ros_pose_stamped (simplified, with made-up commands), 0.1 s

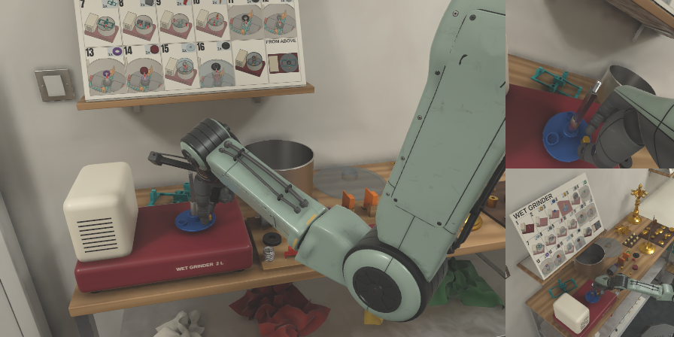R 568 -192 112, 18 3 -98, 28 -96 2, 8, tips 20 38 149, 21 75 150, 8 54 79, -13 50 71. Base. Camera 115 381 562, 45 -78 -43, -87 -49 -3
pose: {position: {x: 0.5675, y: -0.1925, z: 0.1119}, orientation: {x: -0.986, y: -0.144, z: -0.090, w: 0.001}}
gripper: {position: 0.0077}
thumb: {thumb_x: 0.0196, thumb_y: 0.0377, thumb_z: 0.1487}
index: {index_x: 0.0210, index_y: 0.0752, index_z: 0.1501}
middle: {middle_x: 0.0083, middle_y: 0.0538, middle_z: 0.0787}
ring: {ring_x: -0.0133, ring_y: 0.0501, ring_z: 0.0706}
base: {forward: 0.0000, left: 0.0000, turn_left: 0.000}

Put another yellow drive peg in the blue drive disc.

pose: {position: {x: 0.5673, y: -0.1930, z: 0.1178}, orientation: {x: -0.986, y: -0.144, z: -0.090, w: 0.001}}
gripper: {position: 0.0083}
thumb: {thumb_x: 0.0197, thumb_y: 0.0370, thumb_z: 0.1487}
index: {index_x: 0.0204, index_y: 0.0754, index_z: 0.1501}
middle: {middle_x: 0.0083, middle_y: 0.0532, middle_z: 0.0850}
ring: {ring_x: -0.0133, ring_y: 0.0491, ring_z: 0.0772}
base: {forward: -0.0002, left: 0.0000, turn_left: 0.000}
